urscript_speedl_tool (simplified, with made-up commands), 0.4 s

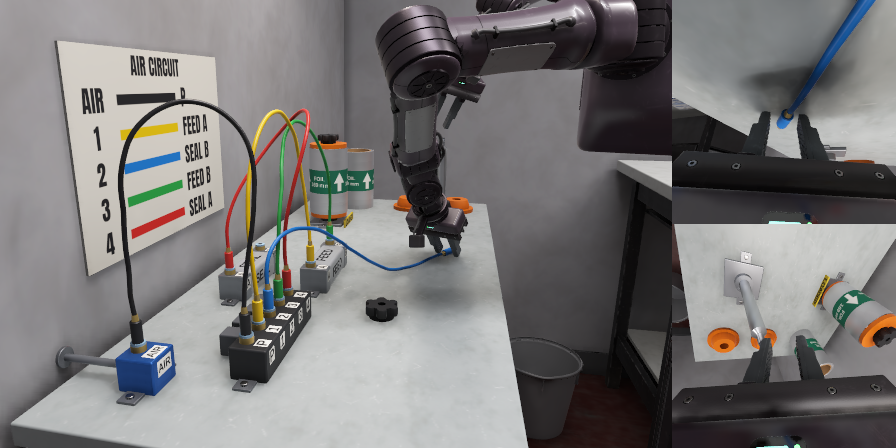R 248 83 1273, -32 89 32, -95 -29 -15, 27. L 237 340 1074, 38 77 52, -80 0 59, 31. Base. Camera 356, 0 26 97, 100 1 0

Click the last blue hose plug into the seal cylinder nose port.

right: speedl(in_tool([0.000, 0.000, 0.000, 0.00, 0.00, 0.00]), a=5)
right: rq_move(192)
left: speedl(in_tool([0.000, -0.001, 0.000, 0.00, 0.00, 0.00]), a=5)
left: rq_move(255)
set_base([0.000, 0.000, 0.000])
